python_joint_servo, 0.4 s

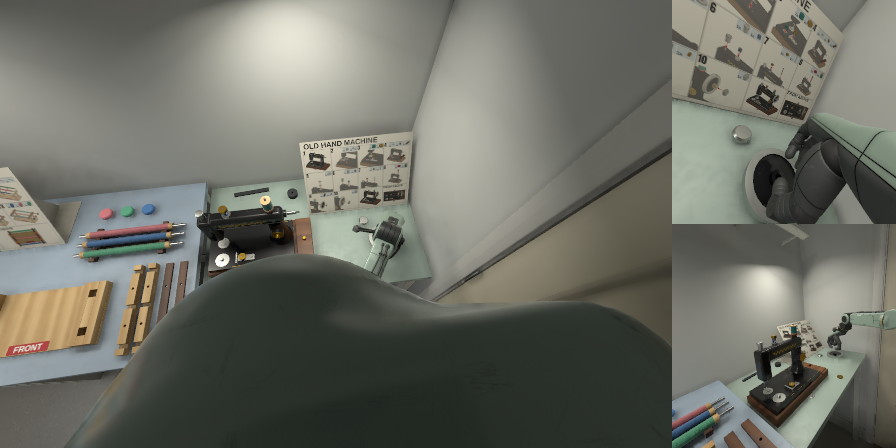R joints 47 1 88 1 -52 -1, 441 -353 56, 0 1 -100, 69 -72 -1, 20, tips 22 29 129, 23 84 131, 8 52 89, -13 49 80. Torso joints 821. Base. Camera 90 -24 982, 43 -17 -89, -36 -93 0
arm.servo_j([0.818, 0.012, 1.542, 0.014, -0.915, -0.014])
arm.gripper.move(0.020)
arm.move_thumb(0.022, 0.029, 0.129)
arm.move_index(0.023, 0.084, 0.131)
arm.move_middle(0.008, 0.052, 0.089)
arm.move_ring(-0.013, 0.049, 0.080)
torso.move(0.821)
base.move(0.000, 0.000, 0.000)

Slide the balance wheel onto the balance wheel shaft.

arm.servo_j([0.815, 0.013, 1.538, 0.000, -0.908, 0.000])
arm.gripper.move(0.021)
arm.move_index(0.022, 0.084, 0.131)
arm.move_ring(-0.013, 0.049, 0.079)
